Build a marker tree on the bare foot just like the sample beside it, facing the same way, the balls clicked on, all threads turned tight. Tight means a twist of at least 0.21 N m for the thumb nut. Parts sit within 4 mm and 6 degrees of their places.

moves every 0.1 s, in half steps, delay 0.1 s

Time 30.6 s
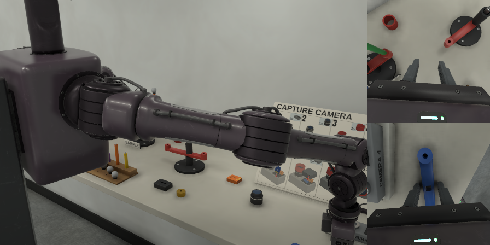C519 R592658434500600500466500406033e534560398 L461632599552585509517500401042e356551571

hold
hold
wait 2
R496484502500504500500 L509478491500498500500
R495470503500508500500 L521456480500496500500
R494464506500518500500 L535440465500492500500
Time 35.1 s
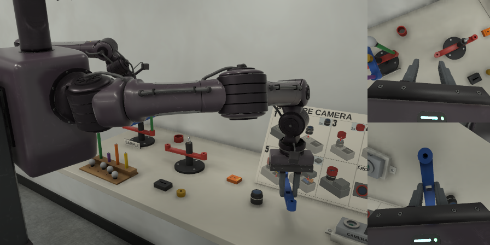C519 R568633477500600500401500511023e526544417 L461606596549585521540500408042e356543585

R500500496 B490557534
B490555533
L499496494 B492550531
B493543527
B495533521
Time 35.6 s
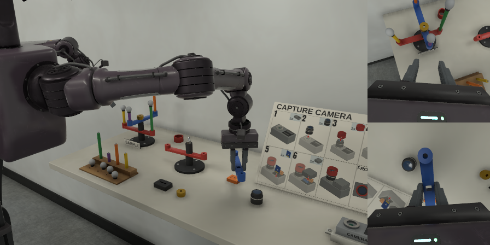C519 R537633519500600500400500498023e502544457 L414606622546585527552500414042e309542597

B496522514
B498510506
hold
R503500494503502501500
hold
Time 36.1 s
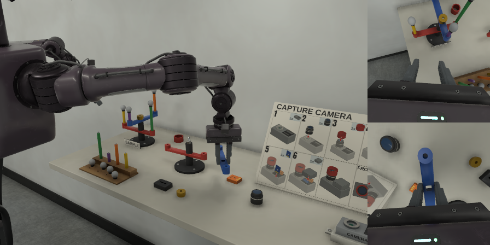C519 R532634525500600500400500496023e497544463 L407606625545585529554500416042e302542599

hold
hold
hold
hold
hold
